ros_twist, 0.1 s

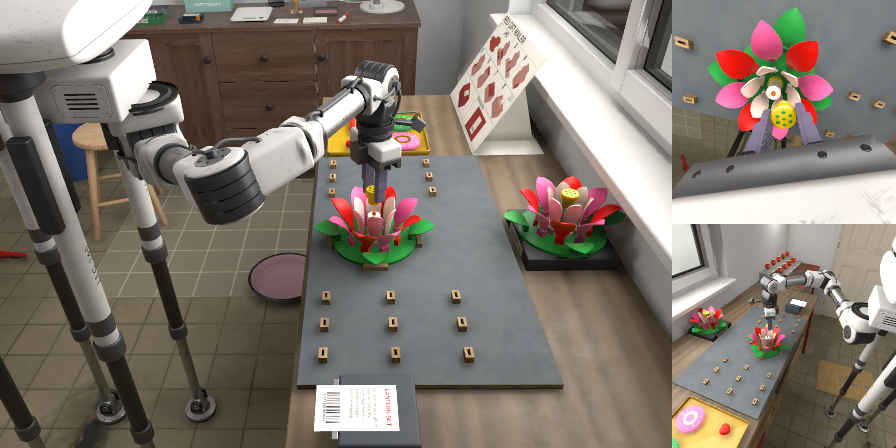R 658 3 148, -1 -1 -100, 51 -86 0, 32. Base. Camera 628 -945 733, -4 82 -57, 100 3 -3

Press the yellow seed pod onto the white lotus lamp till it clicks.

twist: {linear: {x: 0.005, y: 0.038, z: -0.058}, angular: {x: 0.00, y: 0.00, z: 0.00}}
gripper: {position: 0.000}
cmd_vel: {linear: {x: 0.000, y: 0.000}, angular: {z: 0.00}}
